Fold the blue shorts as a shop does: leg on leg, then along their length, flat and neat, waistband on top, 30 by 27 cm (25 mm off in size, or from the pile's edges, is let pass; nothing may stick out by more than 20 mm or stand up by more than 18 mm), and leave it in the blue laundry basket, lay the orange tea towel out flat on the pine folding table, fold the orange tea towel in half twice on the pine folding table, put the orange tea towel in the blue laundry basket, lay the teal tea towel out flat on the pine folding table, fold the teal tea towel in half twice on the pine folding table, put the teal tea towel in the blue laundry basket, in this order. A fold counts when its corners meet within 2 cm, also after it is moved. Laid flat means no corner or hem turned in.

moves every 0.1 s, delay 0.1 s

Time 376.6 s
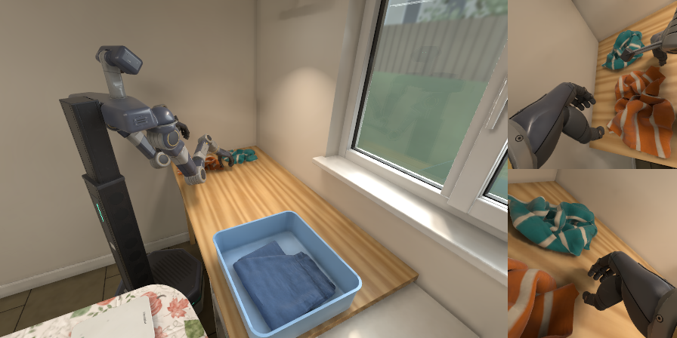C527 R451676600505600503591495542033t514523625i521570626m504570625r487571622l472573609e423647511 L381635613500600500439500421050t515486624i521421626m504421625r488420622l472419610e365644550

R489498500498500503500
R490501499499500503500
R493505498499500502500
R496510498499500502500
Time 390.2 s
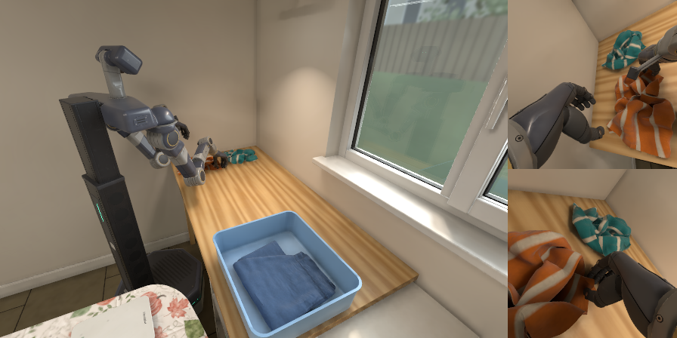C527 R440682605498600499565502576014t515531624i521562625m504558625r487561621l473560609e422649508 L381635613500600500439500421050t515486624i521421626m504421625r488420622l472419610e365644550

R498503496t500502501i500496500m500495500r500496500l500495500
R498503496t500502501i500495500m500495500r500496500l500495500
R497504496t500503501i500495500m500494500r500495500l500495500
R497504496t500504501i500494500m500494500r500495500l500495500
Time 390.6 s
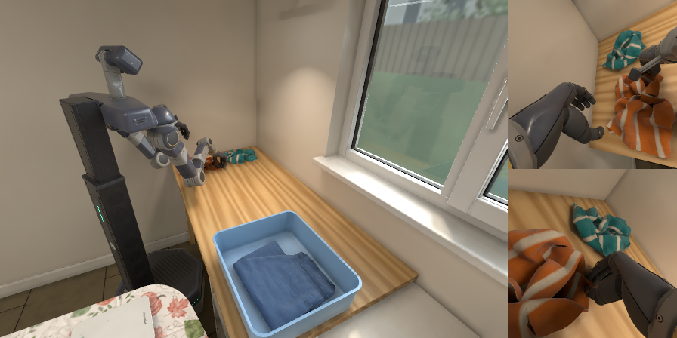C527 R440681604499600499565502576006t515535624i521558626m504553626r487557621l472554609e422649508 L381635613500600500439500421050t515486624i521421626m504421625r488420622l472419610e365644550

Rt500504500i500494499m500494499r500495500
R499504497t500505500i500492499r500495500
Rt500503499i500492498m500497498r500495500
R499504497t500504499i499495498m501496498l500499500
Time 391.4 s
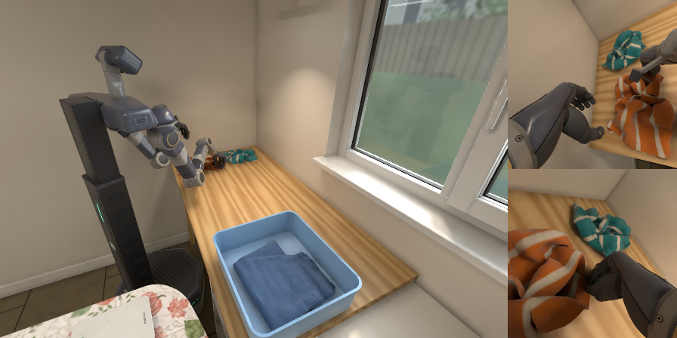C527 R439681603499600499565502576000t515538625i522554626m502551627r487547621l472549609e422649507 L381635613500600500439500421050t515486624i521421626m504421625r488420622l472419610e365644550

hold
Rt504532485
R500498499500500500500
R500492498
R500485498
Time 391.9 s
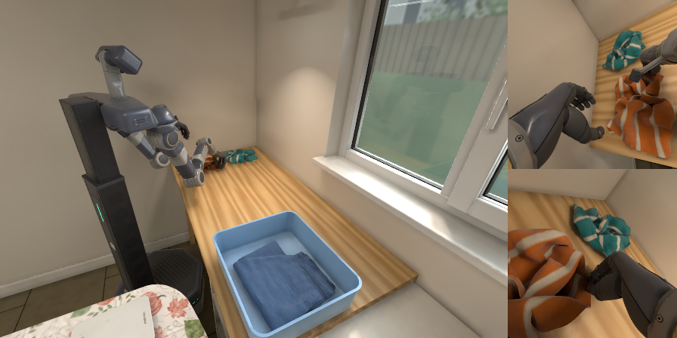C527 R439680603499600499565502576000t515540625i520554626m501549627r487547621l472549609e422649507 L381635614500600500439500421050t515486624i521421626m504421625r488420622l472419610e365644550

R499479498501500499500t504531485
R499477497502500498500i499479491m502494496
R500477496502500498500
R502477496502501498500
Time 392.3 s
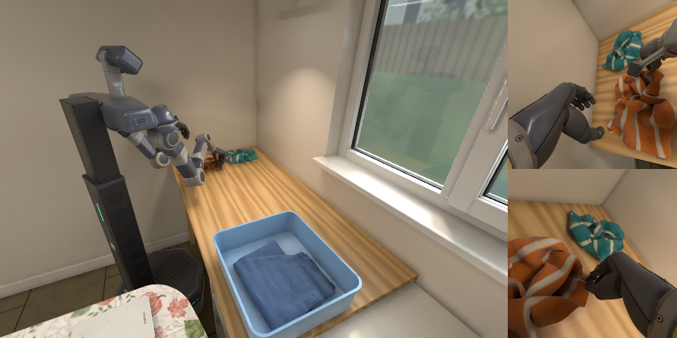C527 R439672602500600501565499576000t515543624i522555627m504542623r487547621l472549609e422649508 L381635613500600500439500421050t515486624i521421626m504421625r488420622l472419610e365644550

R502477495503501498500i496479491
R502477494503500498500
R503478493502500498500
R504478492502501498500
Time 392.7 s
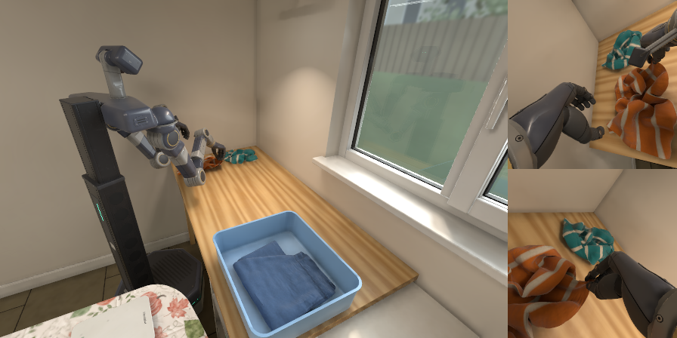C527 R440662601504600505565494575000t514544624i521556627m504542623r487547621l472549609e423649508 L381635613500600500439500421050t515486624i521421626m504421625r488420622l472419610e365644550

R504478491502501498500
R504480491502500498500
R502487494
R500496497501500499500
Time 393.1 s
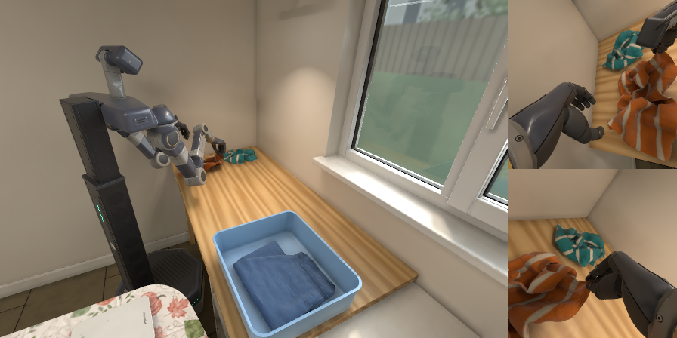C527 R442653597507599508566490575000t514544624i521556627m504542623r487547621l472549609e424648508 L381635613500600500439500421050t515486624i521421626m504421625r488420622l472419610e365644550

hold
R500500499500500500500
hold
hold
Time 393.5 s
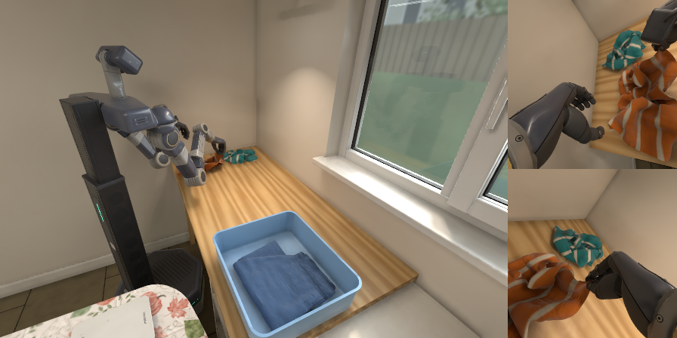C527 R443653597507599508566489575000t514544624i521556627m504542623r487547621l472549609e424648508 L381635613500600500439500421050t515486624i521421626m504421625r488420622l472419610e365644550

hold
hold
R499488499502499499500 L499498501499499497500
R499476498504499497500 L498496503497498495500
R499469497505499496500 L498495504496497494500
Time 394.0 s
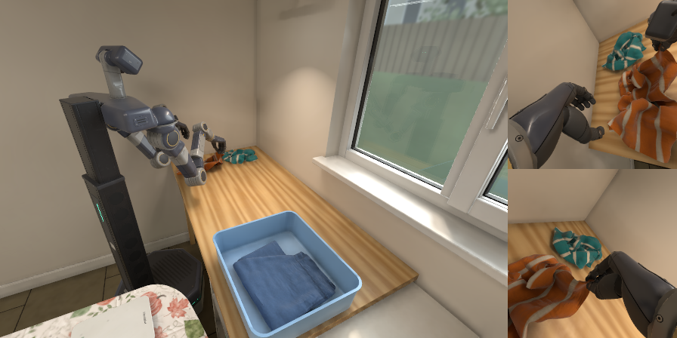C527 R443648597509599511565486575000t514544624i521556627m504542623r487547621l472549609e424648509 L381634614503600498440500420050t515486624i521421626m504421625r488420622l472419610e366643551

R498466497505498496500 L498495504496497493500
R499462496506498495500 L498494505495497492500
R500459496506498495500 L498494505494497491500
R500457495507498495500 L498494506494496490500
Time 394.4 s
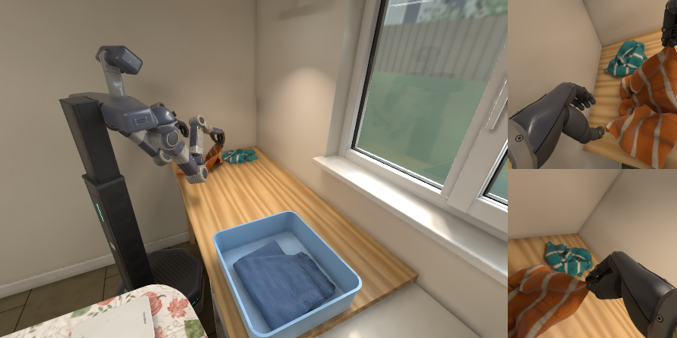C527 R443631596516597520561475575000t514544624i521556627m504542623r487547621l472549609e426645513 L381632616516598490444500417050t515486624i521421626m504421625r488420622l472419610e370639555

R500454495507498495500 L499493506494496490500
R501452495507498494500e512485516 L499493506494496489500
R501450494508498493500e513483516 L499494505494496489500
R501449493509497493500e512482517 L498494505494495489500e512487507
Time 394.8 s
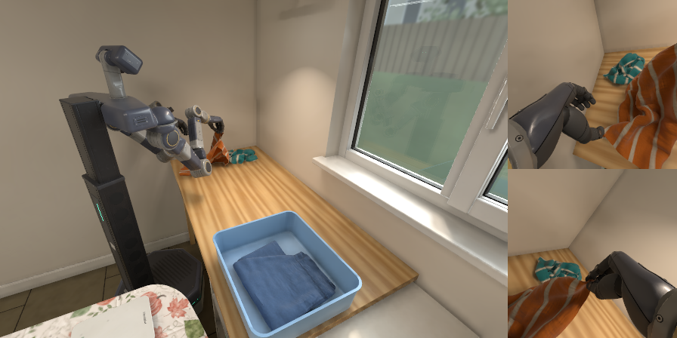C527 R444610594524592531556461573000t514544624i521556627m504542623r487547621l472549609e431639520 L382629619532593482449501414050t515486624i521421626m504421625r488420622l472419610e373635559

R501449494509497494500 L498494505494495489500e519479505
R502448493511497493500 L500494505494496489500e519477505
R503448492513496492500 L501494505495496489500e514480505
R504449492513496493500 L500494504496496488500e510484505
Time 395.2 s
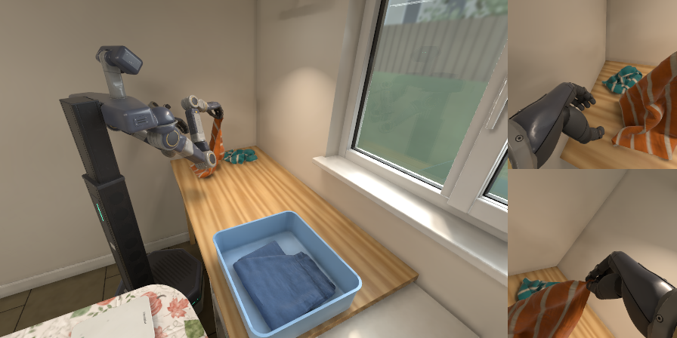C527 R445587592531582547547443568000t514544624i521556627m504542623r487547621l472549609e436631527 L382626622549584476455500410050t515486624i521421626m504421625r488420622l472419610e381626561

R505449492513497493500 L500494504496496488500e508486505
R506450492514497492500 L500494504495496489500
R507451492514496492500 L501495504495497490500
R508454493513496493500 L502496504496497490500
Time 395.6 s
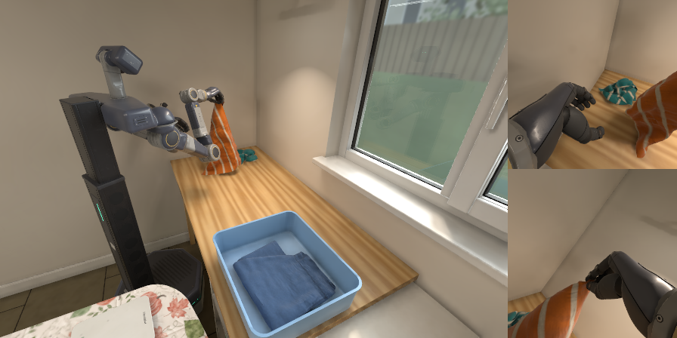C527 R448564590537567564536426557000t514544624i521556627m504542623r487547621l472549609e441623530 L383623624564572473461501408050t515486624i521421626m504421625r488420622l472419610e384621563

R509456493512497493500 L501496503496496490500
R509458492511497493500 L501496502497496490500
R508460492511497494500 L502496502497497491500
R508463493511497495500 L502497502497498492500
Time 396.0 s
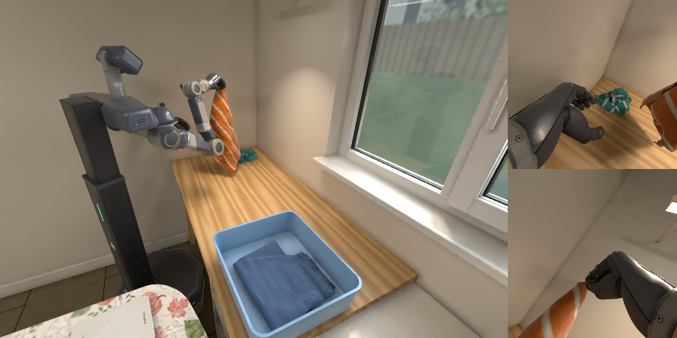C527 R452545588540551576525414545000t514544624i521556627m504542623r487547621l472549609e445615532 L385621625575560473466501406050t515486624i521421626m504421625r488420622l472419610e385618564

R508467494510498495500 L501497502497498492500
R506471495508498495500 L501497501497498493500
R505476495507498496500 L501498501498498495500
R503486496 L501499500499499497500
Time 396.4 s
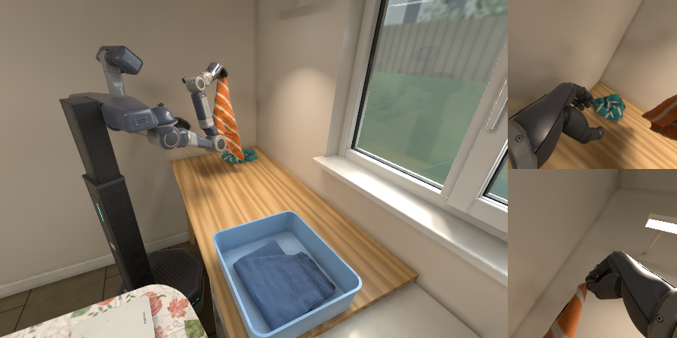C527 R455532586541539583517408535000t514544624i521556627m504542623r487547621l472549609e449611532 L386620626582551473469500405050t515486624i521421626m504421625r488420622l472419610e386616564

L500499499
hold
hold
hold
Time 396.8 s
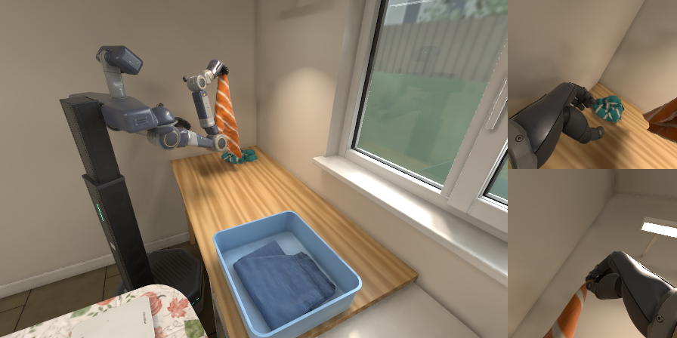C527 R456531586541538583517407534000t514544624i521556627m504542623r487547621l472549609e449611532 L386620626582550473469500405050t515486624i521421626m504421625r488420622l472419610e386615564

hold
R498499499
hold
hold
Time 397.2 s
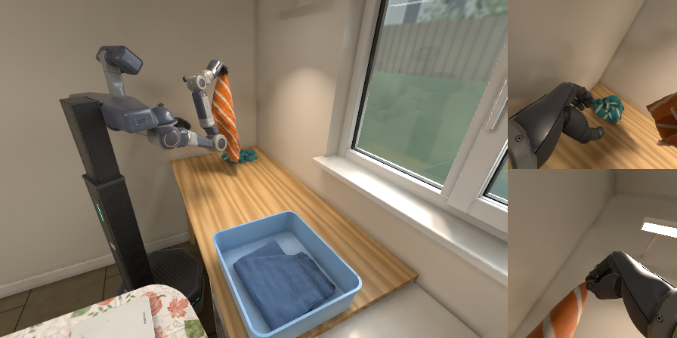C527 R455531586541538583517407534000t514544624i521556627m504542623r487547621l472549609e449611532 L386620626582550473469500405050t515486624i521421626m504421625r488420622l472419610e386615564

hold
hold
hold
hold
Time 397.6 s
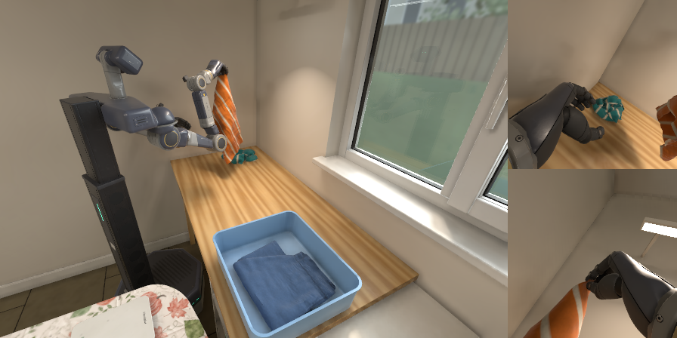C527 R455531586541538583517407534000t514544624i521556627m504542623r487547621l472549609e449611532 L386620626582550473469500405050t515486624i521421626m504421625r488420622l472419610e386615564

hold
hold
hold
hold
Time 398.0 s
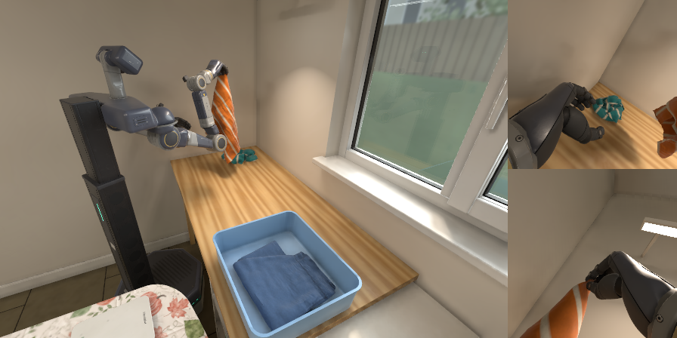C527 R455531586541538583517407534000t514544624i521556627m504542623r487547621l472549609e449611532 L386620626582550473469500405050t515486624i521421626m504421625r488420622l472419610e386615564

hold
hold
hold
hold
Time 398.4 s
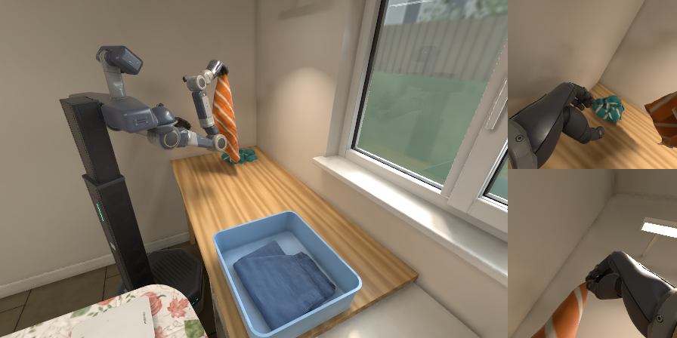C527 R455531586541538583517407534000t514544624i521556627m504542623r487547621l472549609e449611532 L386620626582550473469500405050t515486624i521421626m504421625r488420622l472419610e386615564

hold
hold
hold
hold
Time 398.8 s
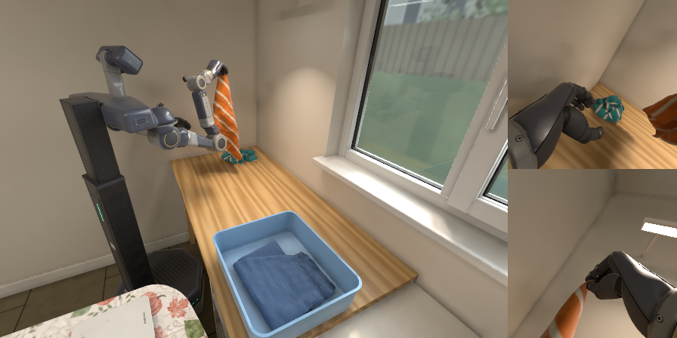C527 R455531586540538583517407534000t514544624i521556627m504542623r487547621l472549609e449611532 L386620626582550473469500405050t515486624i521421626m504421625r488420622l472419610e386615564

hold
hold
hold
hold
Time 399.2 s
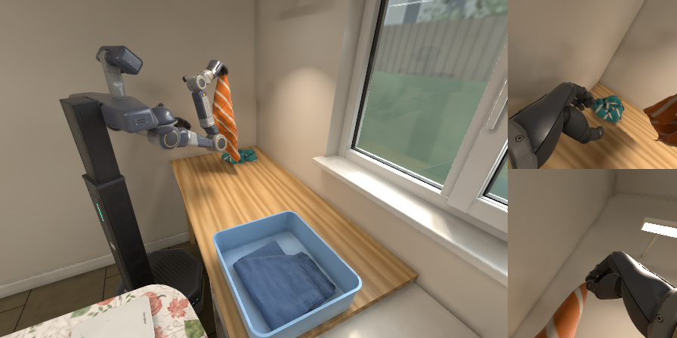C527 R455531586541538583517407534000t514544624i521556627m504542623r487547621l472549609e449611532 L386620626582550473469500405050t515486624i521421626m504421625r488420622l472419610e386615564

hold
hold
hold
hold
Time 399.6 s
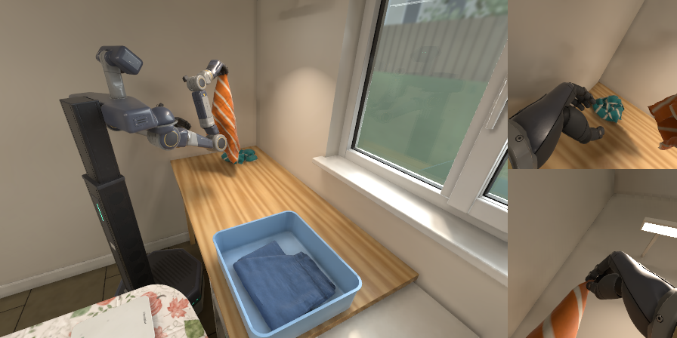C527 R455531586541538583517407534000t514544624i521556627m504542623r487547621l472549609e449611532 L386620626582550473469500405050t515486624i521421626m504421625r488420622l472419610e386615564

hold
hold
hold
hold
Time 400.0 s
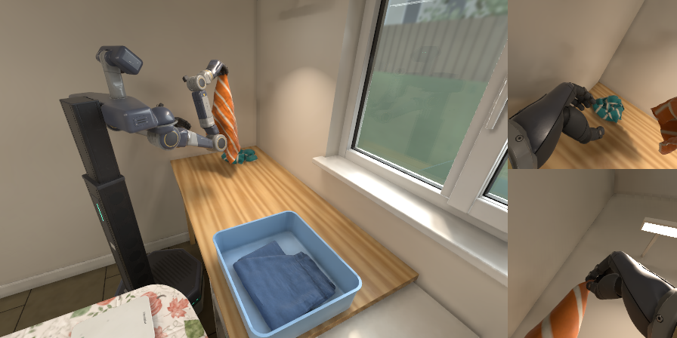C527 R455531586541538583517407534000t514544624i521556627m504542623r487547621l472549609e449611532 L386620626582550473469500405050t515486624i521421626m504421625r488420622l472419610e386615564

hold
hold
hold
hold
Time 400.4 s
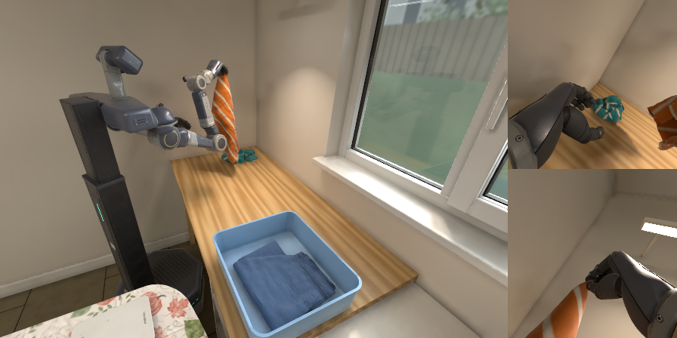C527 R455531586541538583517407534000t514544624i521556627m504542623r487547621l472549609e449611532 L386620626582550473469500405050t515486624i521421626m504421625r488420622l472419610e386615564

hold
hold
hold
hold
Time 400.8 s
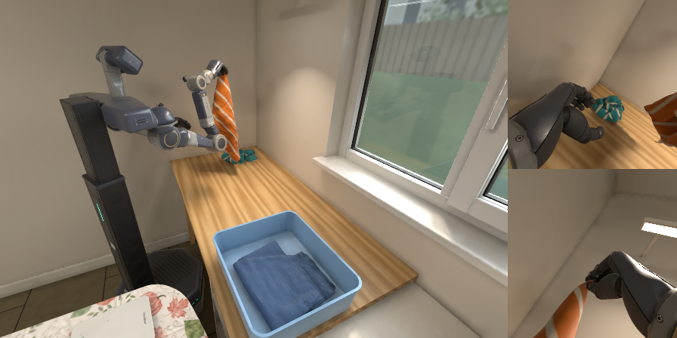C527 R455531586541538583517407534000t514544624i521556627m504542623r487547621l472549609e449611532 L386620626582550473469500405050t515486624i521421626m504421625r488420622l472419610e386615564

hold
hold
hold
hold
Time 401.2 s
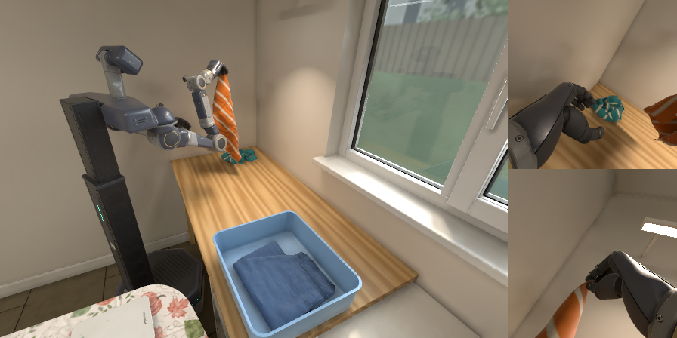C527 R455531586541538583517407534000t514544624i521556627m504542623r487547621l472549609e449611532 L386620626582550473469500405050t515486624i521421626m504421625r488420622l472419610e386615564

B500500499
B499497491
B497493477
B495488462
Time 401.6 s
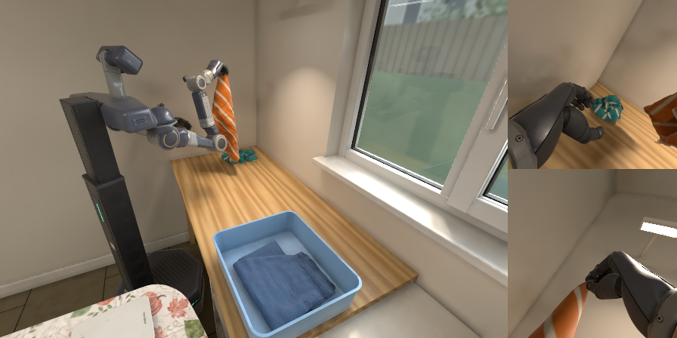C527 R458531582543538582518408534000t514544624i521556627m504542623r487547621l472549609e451611528 L391620625581550470466500406050t515486624i521421626m504421625r488420622l472419610e389615562

B493484450
B491481440
B490479433
B490479430
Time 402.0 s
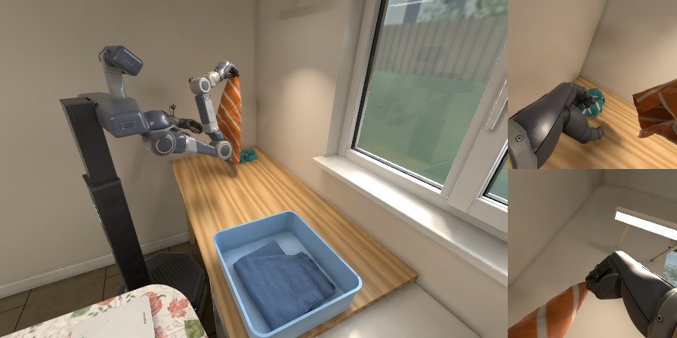C527 R477531553557538573524407530000t514544624i521556627m504542623r487547621l472549609e459610502 L417620607575550456449500414050t515486624i521421626m504421625r488420622l472419610e404615546

B491479431
B491480436
B492482443
R498500500 B493486453
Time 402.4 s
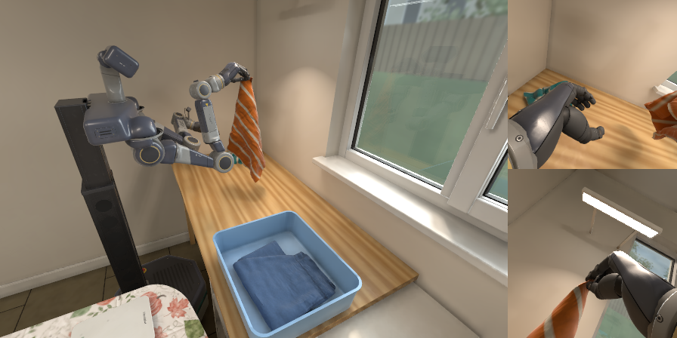C527 R490531517570538560529407524000t514544624i521556627m504542623r487547621l472549609e462610472 L443620582564550443433500425050t515486624i521421626m504421625r488420622l472419610e418615526

R497499501500500499500 B495490465
B497494480
hold
hold
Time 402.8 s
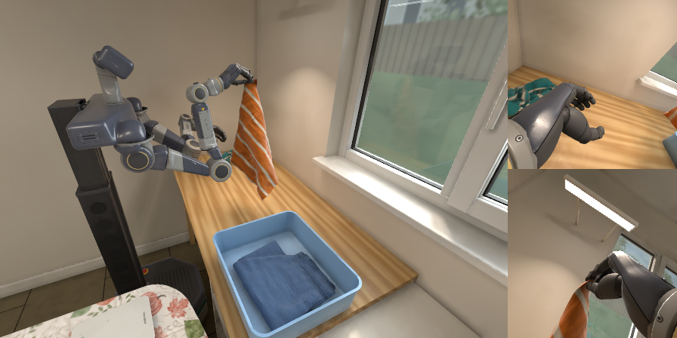C527 R492531504575537555530407522000t514544624i521556627m504542623r487547621l472549609e462611461 L450620573560550438428500430050t515486624i521421626m504421625r488420622l472419610e421615518

hold
hold
hold
hold
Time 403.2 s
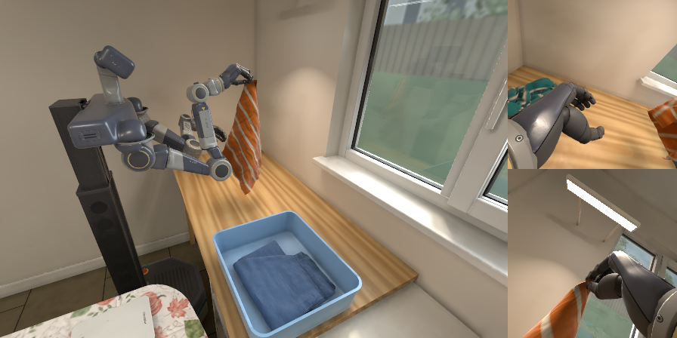C527 R492531506574537555530407522000t514544624i521556627m504542623r487547621l472549609e462611461 L450620574560550438428500430050t515486624i521421626m504421625r488420622l472419610e421615518

hold
hold
R499500501
hold
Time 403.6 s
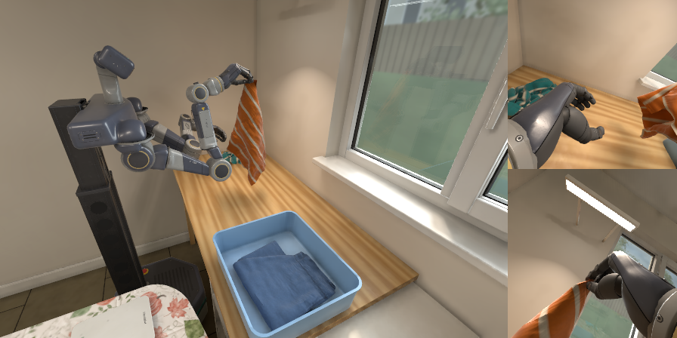C527 R492531506575537555530407522000t514544624i521556627m504542623r487547621l472549609e462611461 L450620573560550438428500430050t515486624i521421626m504421625r488420622l472419610e421615518

hold
hold
hold
hold
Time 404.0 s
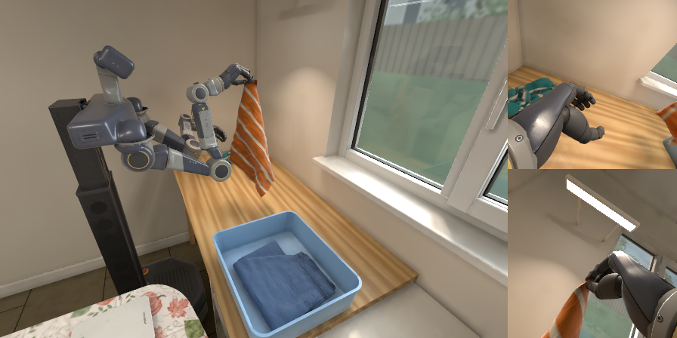C527 R492531506575537555530407522000t514544624i521556627m504542623r487547621l472549609e462611461 L450620573560550438428500430050t515486624i521421626m504421625r488420622l472419610e421615518

hold
hold
hold
hold
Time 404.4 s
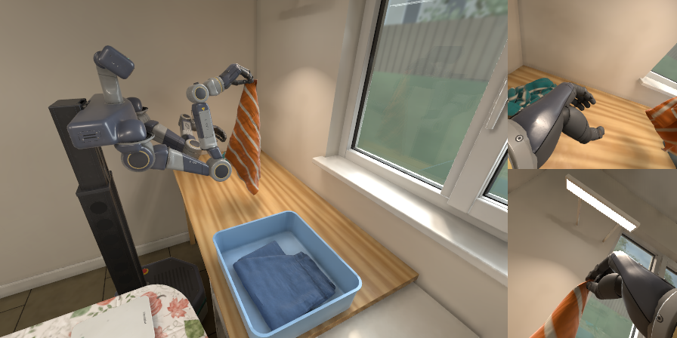C527 R492531506575537555530407522000t514544624i521556627m504542623r487547621l472549609e462611461 L450620573560550438428500430050t515486624i521421626m504421625r488420622l472419610e421615518

hold
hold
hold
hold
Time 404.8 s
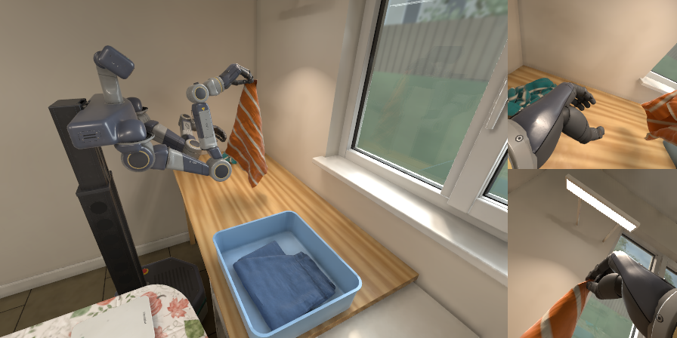C527 R492531506575537555530407522000t514544624i521556627m504542623r487547621l472549609e462611461 L450620573560550438428500430050t515486624i521421626m504421625r488420622l472419610e421615518

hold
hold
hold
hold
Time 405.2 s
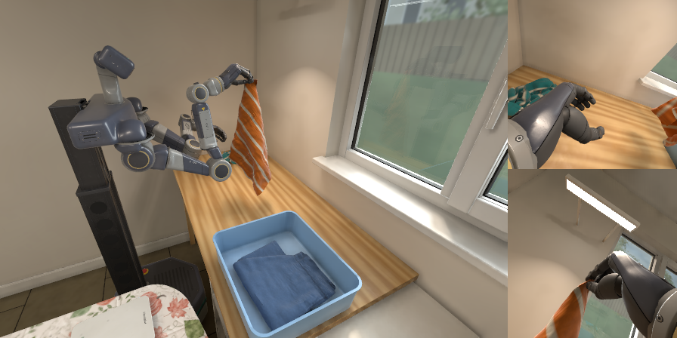C527 R492531506575537555530407522000t514544624i521556627m504542623r487547621l472549609e462611461 L450620573560550438428500430050t515486624i521421626m504421625r488420622l472419610e421615518

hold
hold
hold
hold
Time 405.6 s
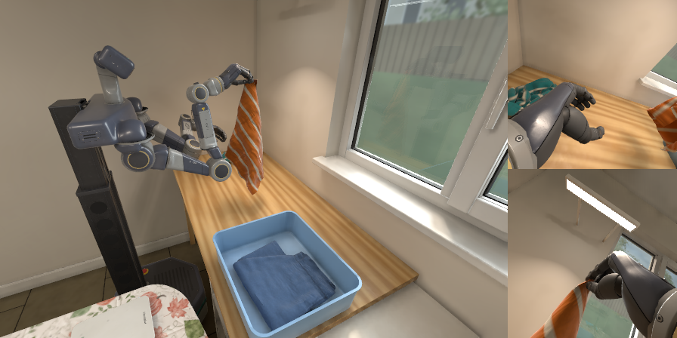C527 R492531506575537555530407522000t514544624i521556627m504542623r487547621l472549609e462611461 L450620573560550438428500430050t515486624i521421626m504421625r488420622l472419610e421615518

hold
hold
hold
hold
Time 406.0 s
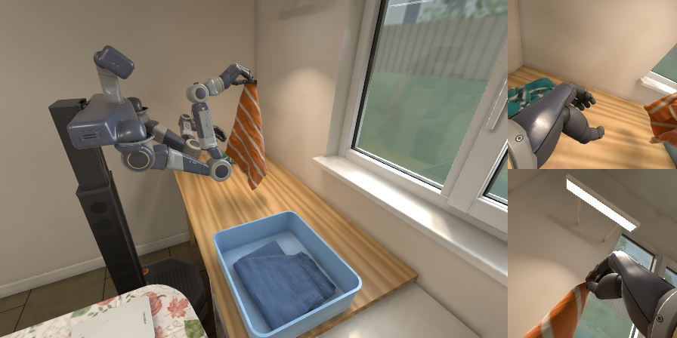C527 R492531506575537555530407522000t514544624i521556627m504542623r487547621l472549609e462611461 L450620573560550438428500430050t515486624i521421626m504421625r488420622l472419610e421615518

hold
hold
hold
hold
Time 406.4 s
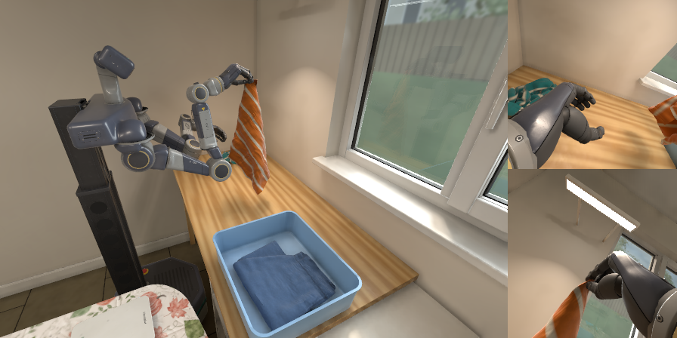C527 R492531506575537555530407522000t514544624i521556627m504542623r487547621l472549609e462611461 L450620573560550438428500430050t515486624i521421626m504421625r488420622l472419610e421615518

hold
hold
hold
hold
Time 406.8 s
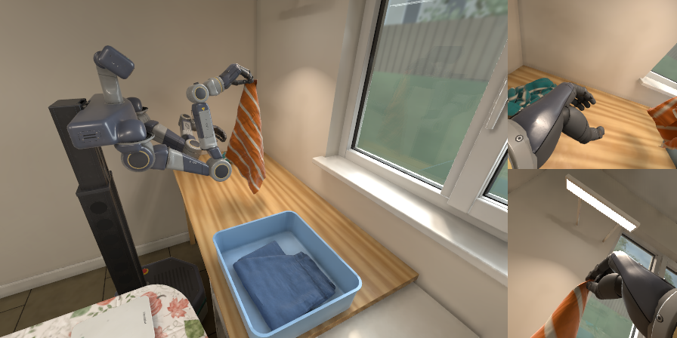C527 R492531506575537555530407522000t514544624i521556627m504542623r487547621l472549609e462611461 L450620573560550438428500430050t515486624i521421626m504421625r488420622l472419610e421615518

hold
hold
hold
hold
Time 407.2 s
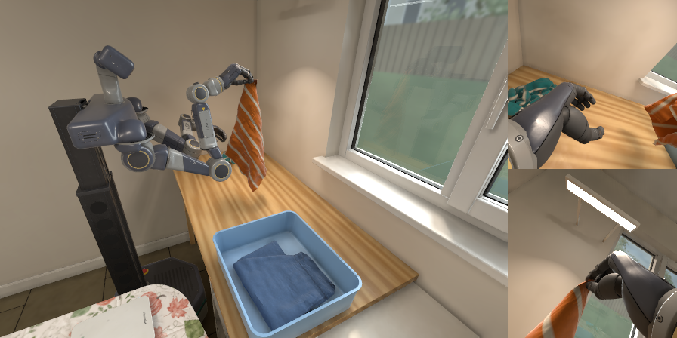C527 R492531506575537555530407522000t514544624i521556627m504542623r487547621l472549609e462611461 L450620573560550438428500430050t515486624i521421626m504421625r488420622l472419610e421615518

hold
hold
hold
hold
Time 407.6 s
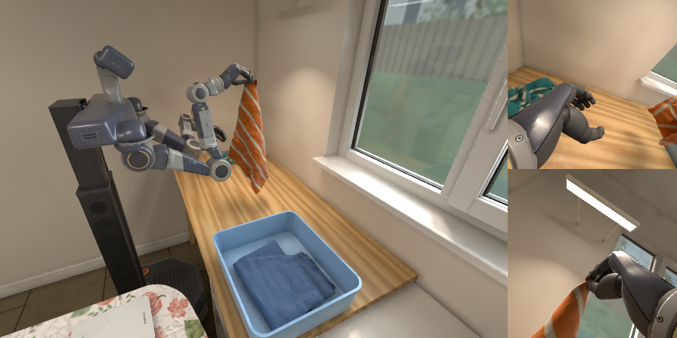C527 R492531506575537555530407522000t514544624i521556627m504542623r487547621l472549609e462611461 L450620573560550438428500430050t515486624i521421626m504421625r488420622l472419610e421615518

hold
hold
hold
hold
